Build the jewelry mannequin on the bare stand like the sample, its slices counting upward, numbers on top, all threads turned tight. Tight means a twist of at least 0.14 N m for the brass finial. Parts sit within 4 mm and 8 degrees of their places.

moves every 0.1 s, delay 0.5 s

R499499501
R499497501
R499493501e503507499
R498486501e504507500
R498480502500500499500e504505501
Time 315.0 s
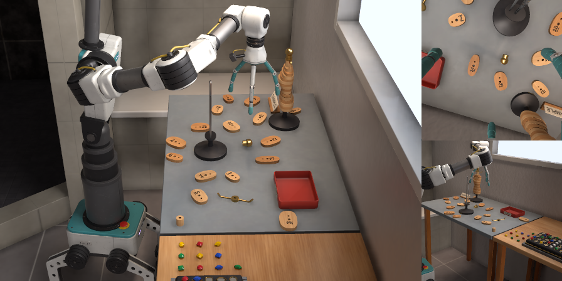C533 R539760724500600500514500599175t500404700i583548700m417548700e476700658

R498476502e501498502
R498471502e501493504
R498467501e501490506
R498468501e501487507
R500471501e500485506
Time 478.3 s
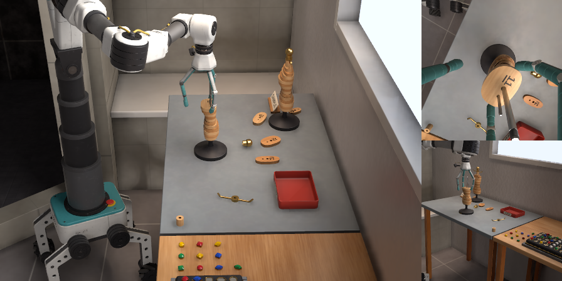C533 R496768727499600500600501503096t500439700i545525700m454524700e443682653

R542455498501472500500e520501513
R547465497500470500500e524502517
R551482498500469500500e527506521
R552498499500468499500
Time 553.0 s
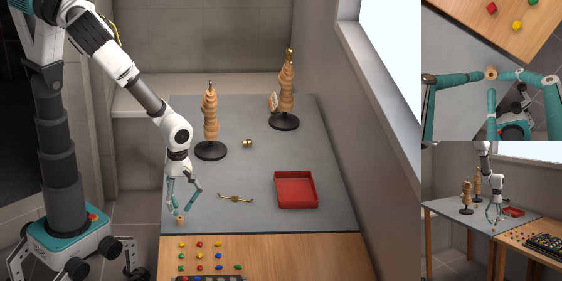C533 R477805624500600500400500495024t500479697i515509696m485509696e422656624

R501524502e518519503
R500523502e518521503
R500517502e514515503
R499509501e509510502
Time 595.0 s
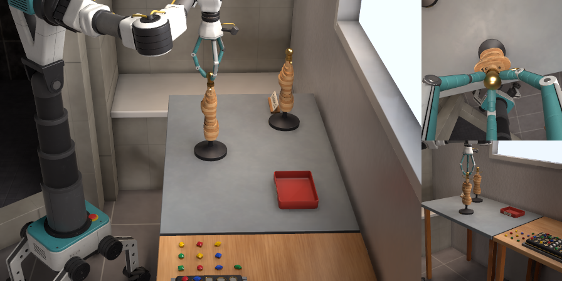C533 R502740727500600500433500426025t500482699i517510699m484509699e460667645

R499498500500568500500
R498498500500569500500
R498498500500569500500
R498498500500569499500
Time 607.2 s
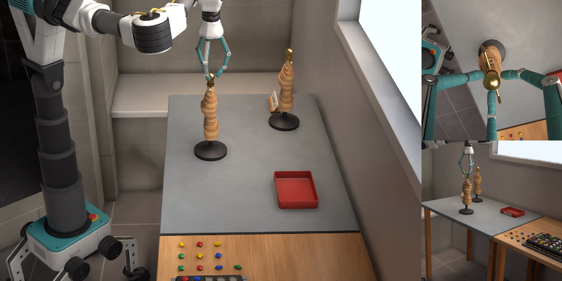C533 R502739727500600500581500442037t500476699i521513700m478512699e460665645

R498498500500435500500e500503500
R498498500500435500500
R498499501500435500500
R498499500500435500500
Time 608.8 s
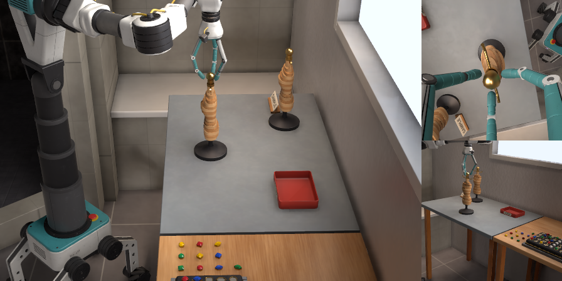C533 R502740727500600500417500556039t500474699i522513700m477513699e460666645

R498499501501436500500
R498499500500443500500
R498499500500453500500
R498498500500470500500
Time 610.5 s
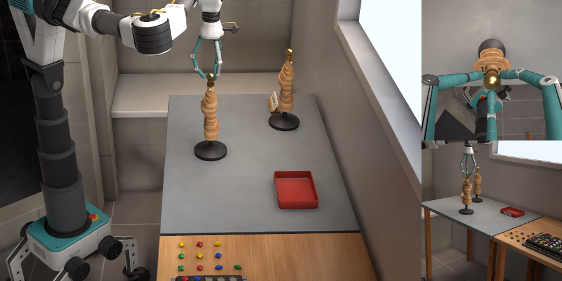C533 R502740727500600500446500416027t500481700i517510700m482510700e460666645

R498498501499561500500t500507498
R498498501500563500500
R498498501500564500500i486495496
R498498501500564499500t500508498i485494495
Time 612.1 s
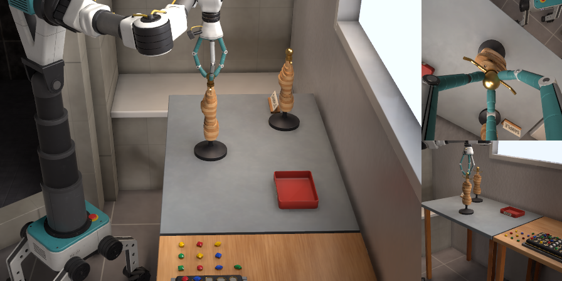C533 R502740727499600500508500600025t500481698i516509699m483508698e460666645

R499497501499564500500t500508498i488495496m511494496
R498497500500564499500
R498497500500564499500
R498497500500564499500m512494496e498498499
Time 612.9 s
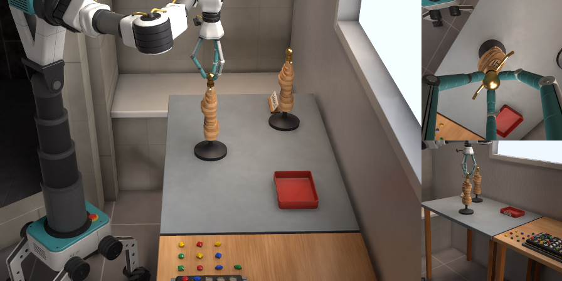C533 R502740727499600500600501504025t500481698i516509699m482509699e460665646

R498497501500557499500
R498497501500547499500
R498497501500530500500
hold
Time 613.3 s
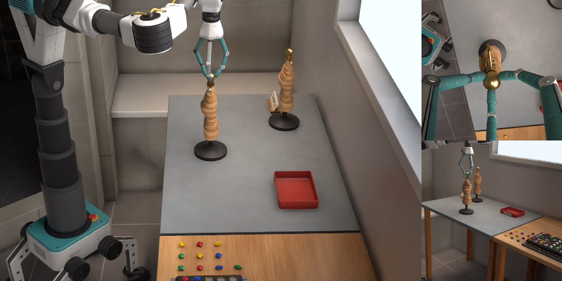C533 R502740727499600500574501433025t500482698i516510699m483509699e460665645

hold
hold
hold
R498497500500499499500t500503499i493497498m506496498
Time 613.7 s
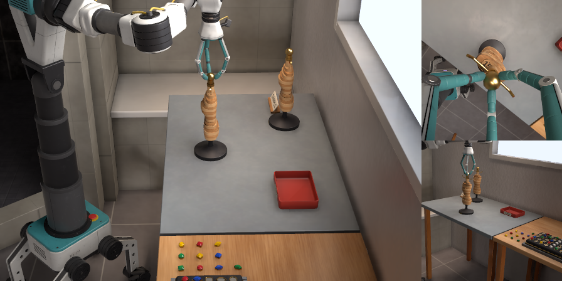C533 R502740727500600500518500402025t500482698i516510699m483510699e460664645

R498497500500495500500t500499500i499500500m500500501
R498498500500486500500i501500500m499500500e500503500
R498498501500475500500t500499500i501501500m499501500
R498499500500460500500t500498500i502501500m499501499
R498499500500447500500t500497500i502501500m498502500
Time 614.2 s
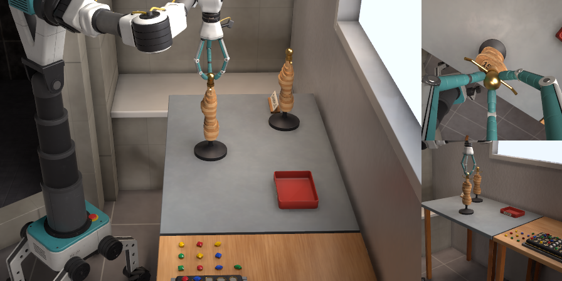C533 R502740727499600500511501401025t500482698i516510699m483510699e460664645

R498500500500438500500i503501500
R498500500500435500500t500497500i503501499m498501500
R498500500500435500500t500497501i502501500
R498500500501435500500
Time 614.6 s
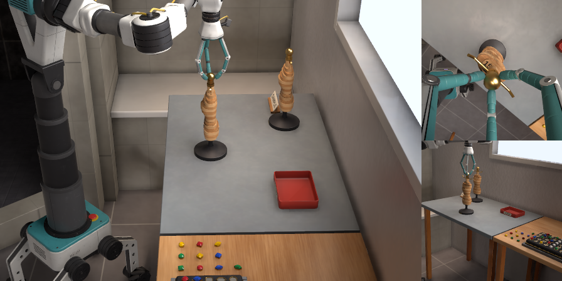C533 R502740727500600500531501405029t500480698i518511700m481511699e460665645

R498500500501434500500i501500500
R498499500501434500500m499501500
R498499500500434500500
R499498500500435500500e500504499
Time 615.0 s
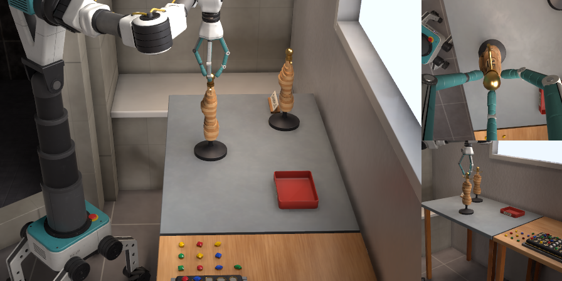C533 R502740727499600500587500450036t500476699i521512699m479512699e460665645

R499499500500435500500
R499498501501435500500
R498499500501434500500
R498499500500434500500
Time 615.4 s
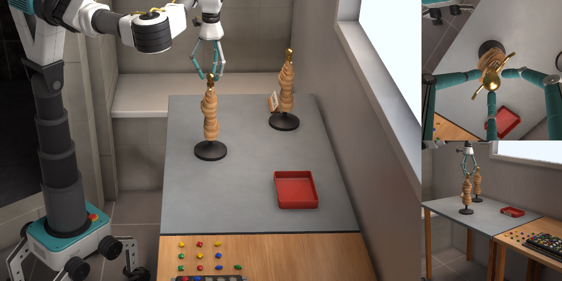C533 R502740727499600500593501536038t500475699i522513699m478513699e460665645

R498499500500434499500
R498499501500435499500
R498498500500435500500
R498498500500435500500
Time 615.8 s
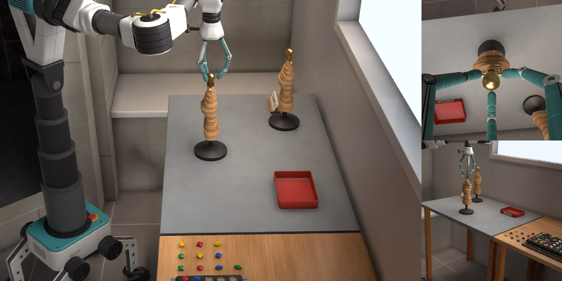C533 R502740727499600500540500592039t500475699i522513699m477513699e460666645

R499498500500434500500
R498499501501434500500
R498499501501434500500
R498498500500435500500e498502497
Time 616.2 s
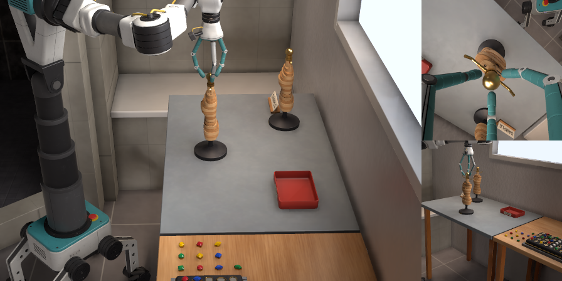C533 R502740727500600500472500596039t500475699i522513699m477513699e460666645

R498498500500435500500
R498498500500435500500
R498499500501434500500
R499499500501436500500
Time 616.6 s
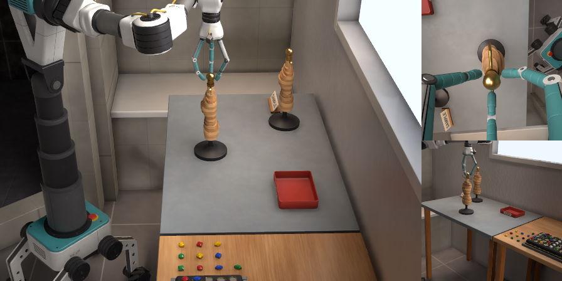C533 R502740727499600500412499547039t500475699i522513699m477513699e460666646

R498499500501443500500
R498498500500453499500
R498498501500470499500
R498498501500485500500
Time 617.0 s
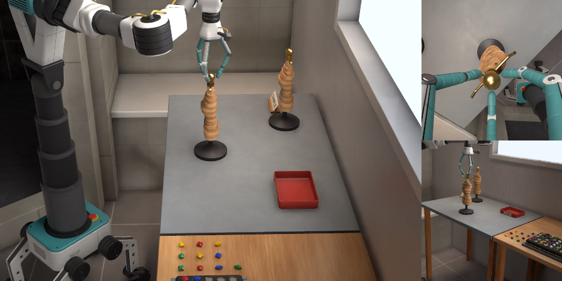C533 R502740727499600500405499470039t500475699i522513699m477513699e460667646

hold
R499499500500499500500
hold
Rt500503500i498499500m502499500
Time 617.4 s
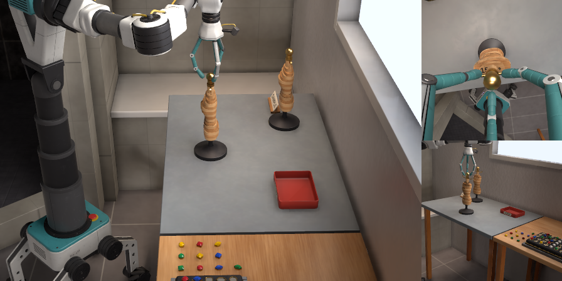C533 R502740727500600500443500418039t500475699i522513699m477513699e460666645

R498499500500501500500t500508500i493496500m506496500
R498499500500503500500t500511500i490495500m510494500
R498499500500507500500t500505500i496498500
R498498500500512500500m501500499
R498499500500521500500t500507497i490495496m507496497
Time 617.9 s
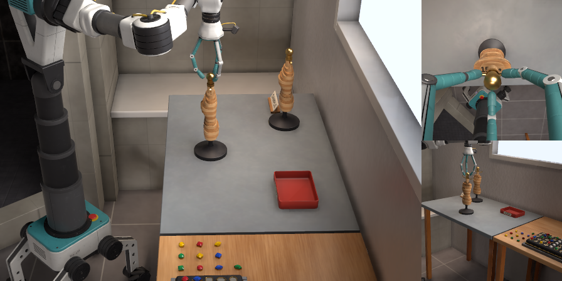C533 R502740727500600500450500414039t500475699i522513699m477513699e460666645

R499499500500532500500t500513495i483491493m513491494
R498499500500546500500t500514495i481491493m515490494
R498498500499556500500
R498498500499561500500e499502498
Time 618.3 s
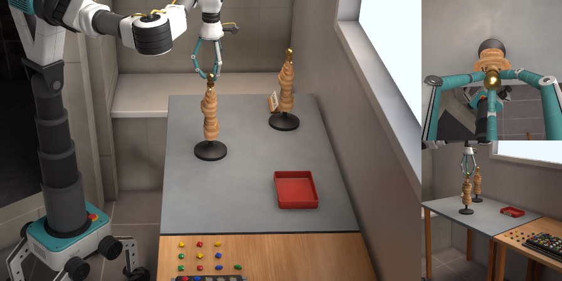C533 R502740727500600500445500416027t500481700i519510700m483510700e460666645

R498498500499563500500t500514495i481490493m516490494
R497498500500564500500t500515495i480490493m517489494
R497498500500564500500
R497498501499564500500
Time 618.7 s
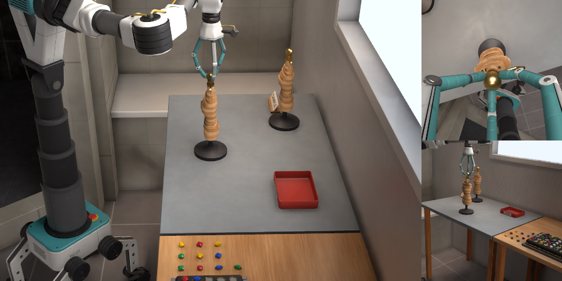C533 R502741727499600500421500439025t500483699i518509699m484510699e460666645

R497498501499564500500
R497498501499564500500
R497498501500564500500
R497498501500564500500
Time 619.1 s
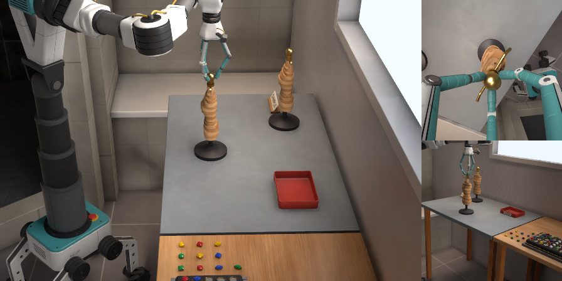C533 R502741727499600500400499510024t500482699i517509699m484509699e460667645

R497498501500564500500
R497498501500564500500
R498498502499564500500e499501498
R498497502499564500500
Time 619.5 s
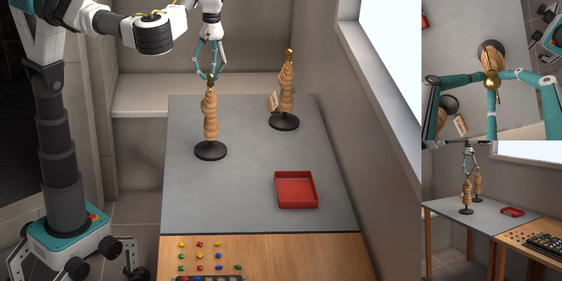C533 R502741727499600500436500577024t500482699i517509699m484509699e460666646

R498498502500564500500
R498498502500564500500
R498497502500564500500
R498497502500564500500
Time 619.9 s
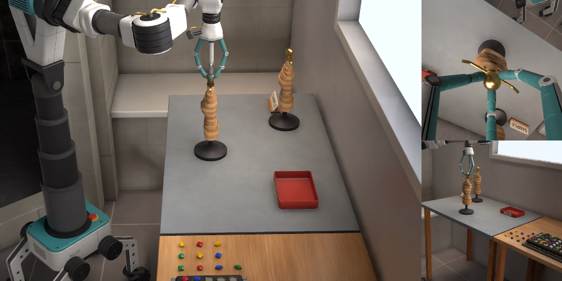C533 R502741727499600500508500600024t500482699i517509699m484509699e460665645

R499497502500564500500e499500499
R499497501500564499500
R499497501500564499500
R499497501500564499500m518491493
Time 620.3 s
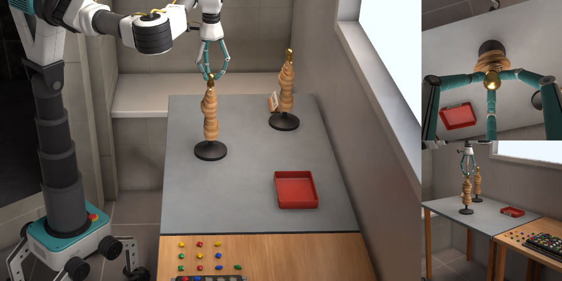C533 R502741727499600500575501566024t500482699i517509699m484509699e460665645

R499497501500564500500
R499497501500564500500t500513496i483490494m516491494
R499497501500563500500t500514495i481489492m518490493
R499497501500557500500
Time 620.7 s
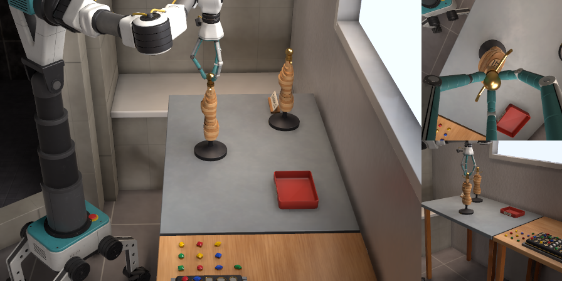C533 R502741727499600500599501485024t500482699i517509699m483509699e460665645

R499497501500547500500
R499497500500530500500
hold
hold
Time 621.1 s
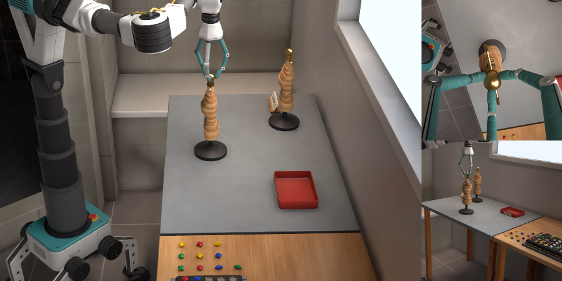C533 R502741727500600500567500426024t500483699i517509699m484510699e460665645

hold
hold
R498497500500499500500t500507498i490495497m509495497
R498497500500496500500t500501500i500500501m500500501
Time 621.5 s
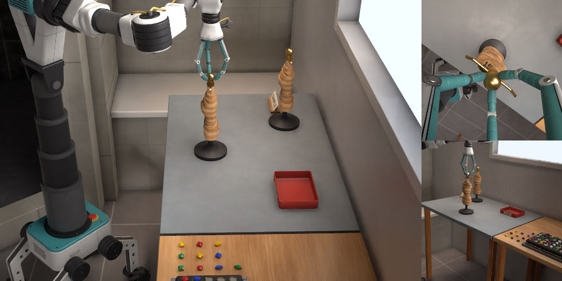C533 R502741727499600500515500401024t500483699i517509699m484510699e460664645

R499497500500486500500t500499500i501500500m499501500
R499498500500475500500t500499500i501501500m499501500e499503498
R498499500500459500500t500498499i502501499m499501499
R498499500500447500500t500498500m499501500
R498499500500439500500t500495500i503502500m497502500
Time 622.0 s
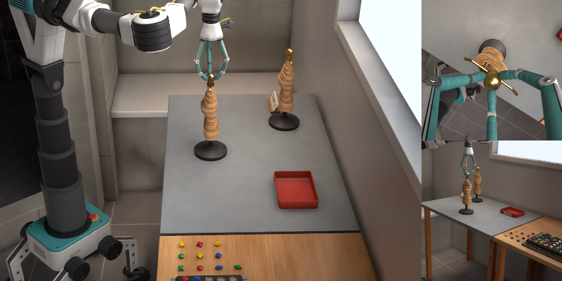C533 R502741727499600500512500401025t500482699i517509699m484510699e460664645

R498499500501437500500
R498500500501436500500
R498500500501436500500i501501500
R498499500500436500500t500499500m499500500
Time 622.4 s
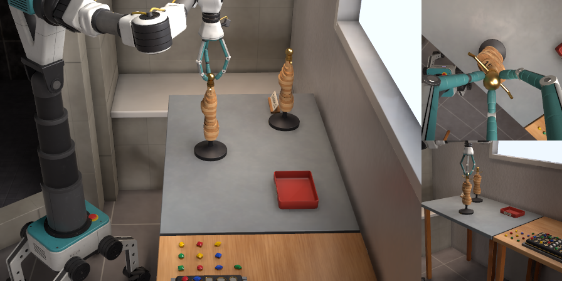C533 R502740727499600500545500411030t500479699i519511699m481511699e460665645

R498498501500436500500
R498498501500436500500
R498499500501435500500e499502499
R498499500501435500500
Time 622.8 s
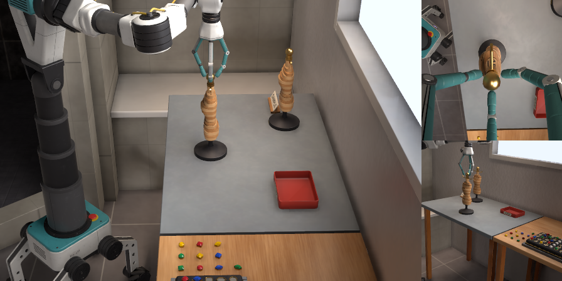C533 R502741727499600500594501466037t500475699i522512699m478513700e460665645

R499499500501436500500
R499498500500436500500
R498499500500436500500
R498499501500436500500
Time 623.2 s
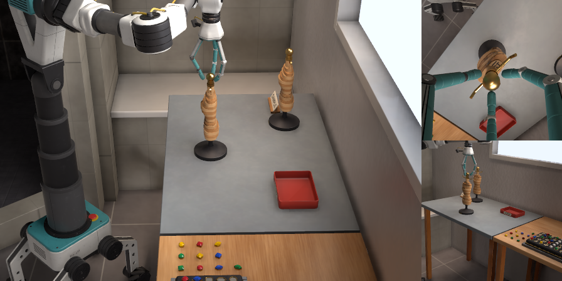C533 R502741727499600500591501542039t500474699i522513699m477513700e460665645

R498499500501436500500
R498498500501435500500
R498498500501435500500
R498498501500436499500
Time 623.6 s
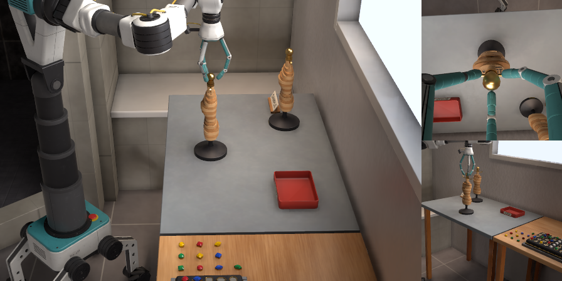C533 R502741727499600500544500590039t500474699i522513699m477513700e460666645

R499498501500437499500
R499499500500444500500
R498499500500453500500e498502497
R498499500501470500500
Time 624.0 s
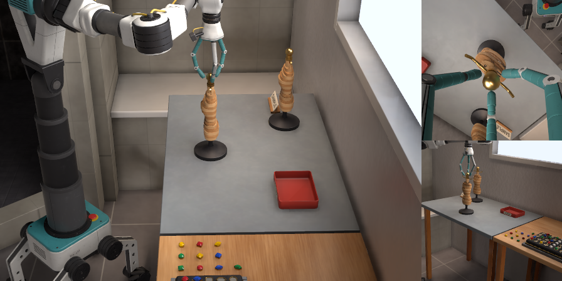C533 R502741727499600500468500595039t500474699i522513699m477513700e460666645

hold
hold
hold
hold
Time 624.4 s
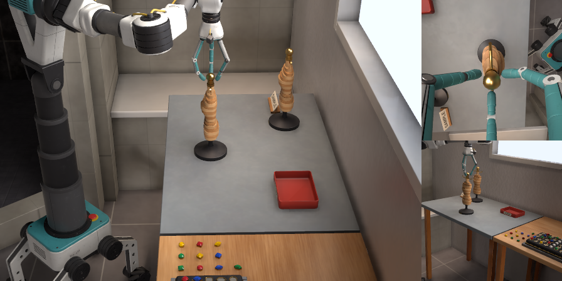C533 R502741727499600500412500547039t500474699i522513699m477513700e460666646

hold
hold
R498500500
hold
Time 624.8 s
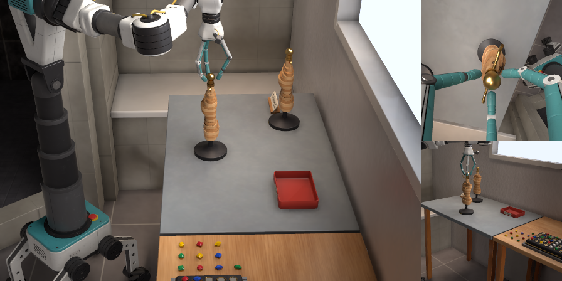C533 R502741727499600500403499522039t500474699i522513699m477513700e460666645

hold
R499499500
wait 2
Rt500504500i495497500m505497500
R498498500500502500500t500510500i490494500m510495500
R498498500499506500500t500511500m510495500
R498498500499512500500t500501500i497498499m503499499
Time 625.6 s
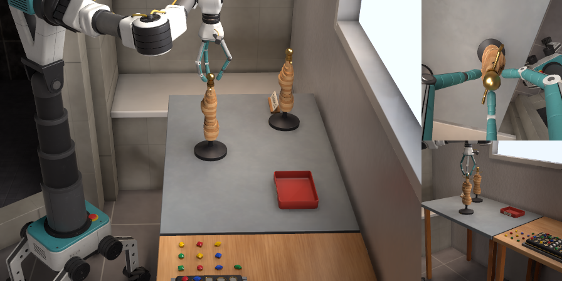C533 R502741727499600500403499522039t500474699i522513699m477513700e460666645

R498499500500522500500t500506497i488494495m511493495
R498499500500532500500t500513494i479489491m520488491
R498498500500543499500t500517494i476488490m522486490
R499498500499551500500
R499498500499555500500t500515495i477489491
